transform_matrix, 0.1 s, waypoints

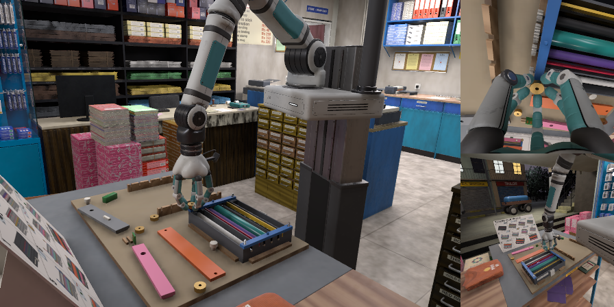R 507 196 78, 0 0 -100, 41 91 0, 30, tips 0 -23 147, 22 -7 146, 13 18 147, -13 19 147, -22 -7 146. Base. Camera 689 1080 485, -30 -91 -27, -95 31 2
matrix: -0.914 0.406 -0.003 0.507 0.406 0.914 0.001 0.196 0.003 0.000 -1.000 0.078; gripper: 0.030; thumb: 0.000 -0.023 0.147; index: 0.022 -0.007 0.146; middle: 0.013 0.018 0.147; ring: -0.013 0.019 0.147; little: -0.022 -0.007 0.146
base: 0.000 0.000 0.000

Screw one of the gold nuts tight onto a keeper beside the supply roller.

matrix: -0.999 -0.044 -0.004 0.507 -0.044 0.999 -0.002 0.195 0.004 -0.002 -1.000 0.077; gripper: 0.029; thumb: 0.000 -0.022 0.147; little: -0.021 -0.007 0.146
base: 0.001 0.000 0.000
